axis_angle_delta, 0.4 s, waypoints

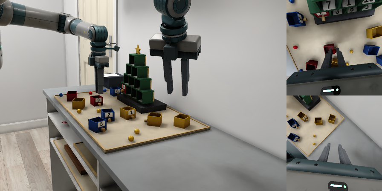R 562 -438 207, 31 22 -93, 58 -82 0, 34. L 524 94 82, 1 -1 -100, 0 -100 1, 18. Base. Camera 85 -1043 395, 49 83 -26, 86 -50 3

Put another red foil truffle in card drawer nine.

right position: 0.0 0.0 0.0; rotation: -0.89 0.03 -0.46 0.1
left position: -0.5 2.4 -0.9; rotation: 0.49 0.85 0.20 0.6; gripper: 1.5
base: 0.0 0.0 0.0
